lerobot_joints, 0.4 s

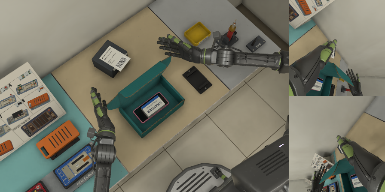R joints 72 60 -76 107 53 -14 140, 580 -125 243, 28 96 5, 89 -23 -40, 30, tips 55 104 74, 26 144 97, 4 154 102, -17 145 97, -39 123 85. L joints 50 53 -47 110 57 -27 124, 574 116 246, 29 -96 6, -89 -24 40, 30, tips 55 -104 75, 27 -144 96, 5 -153 102, -18 -145 97, -39 -121 88. Torso joints 336. Base. Camera 158 295 1360, 29 -21 -93, -63 -78 -2
{"right_j1.pos": 71.8, "right_j2.pos": 59.7, "right_j3.pos": -76.3, "right_j4.pos": 107.1, "right_j5.pos": 52.6, "right_j6.pos": -13.7, "right_j7.pos": 139.6, "right_grip.pos": 31, "right_thumb_x.pos": 55.2, "right_thumb_y.pos": 103.8, "right_thumb_z.pos": 74.5, "right_index_x.pos": 26.4, "right_index_y.pos": 143.8, "right_index_z.pos": 96.7, "right_middle_x.pos": 4.4, "right_middle_y.pos": 153.6, "right_middle_z.pos": 101.7, "right_ring_x.pos": -17.4, "right_ring_y.pos": 144.8, "right_ring_z.pos": 97.4, "right_little_x.pos": -39.5, "right_little_y.pos": 122.6, "right_little_z.pos": 85.4, "left_j1.pos": 49.8, "left_j2.pos": 52.8, "left_j3.pos": -47.2, "left_j4.pos": 109.6, "left_j5.pos": 57.2, "left_j6.pos": -27.1, "left_j7.pos": 124.2, "left_grip.pos": 31, "left_thumb_x.pos": 55.1, "left_thumb_y.pos": -103.8, "left_thumb_z.pos": 74.7, "left_index_x.pos": 27.1, "left_index_y.pos": -143.7, "left_index_z.pos": 96.4, "left_middle_x.pos": 4.8, "left_middle_y.pos": -153.4, "left_middle_z.pos": 101.9, "left_ring_x.pos": -18.0, "left_ring_y.pos": -145.2, "left_ring_z.pos": 97.3, "left_little_x.pos": -39.2, "left_little_y.pos": -120.6, "left_little_z.pos": 88.2, "t1.pos": 335.5, "forward.pos": 0.0, "left.pos": 0.0, "turn_left.pos": 0.0}

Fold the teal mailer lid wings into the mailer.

{"right_j1.pos": 64.6, "right_j2.pos": 60.2, "right_j3.pos": -69.1, "right_j4.pos": 114.7, "right_j5.pos": 39.7, "right_j6.pos": -19.4, "right_j7.pos": 150.1, "right_grip.pos": 31, "right_thumb_x.pos": 55.3, "right_thumb_y.pos": 103.7, "right_thumb_z.pos": 74.5, "right_index_x.pos": 26.3, "right_index_y.pos": 143.9, "right_index_z.pos": 96.6, "right_middle_x.pos": 4.4, "right_middle_y.pos": 153.6, "right_middle_z.pos": 101.7, "right_ring_x.pos": -17.3, "right_ring_y.pos": 144.9, "right_ring_z.pos": 97.3, "right_little_x.pos": -40.1, "right_little_y.pos": 122.4, "right_little_z.pos": 85.7, "left_j1.pos": 45.3, "left_j2.pos": 51.9, "left_j3.pos": -44.0, "left_j4.pos": 117.0, "left_j5.pos": 46.2, "left_j6.pos": -31.5, "left_j7.pos": 133.9, "left_grip.pos": 31, "left_thumb_x.pos": 55.1, "left_thumb_y.pos": -103.8, "left_thumb_z.pos": 74.7, "left_index_x.pos": 27.1, "left_index_y.pos": -143.6, "left_index_z.pos": 96.5, "left_middle_x.pos": 4.8, "left_middle_y.pos": -153.2, "left_middle_z.pos": 102.0, "left_ring_x.pos": -18.0, "left_ring_y.pos": -145.1, "left_ring_z.pos": 97.4, "left_little_x.pos": -40.4, "left_little_y.pos": -122.6, "left_little_z.pos": 85.3, "t1.pos": 336.1, "forward.pos": 0.1, "left.pos": 0.0, "turn_left.pos": 0.0}
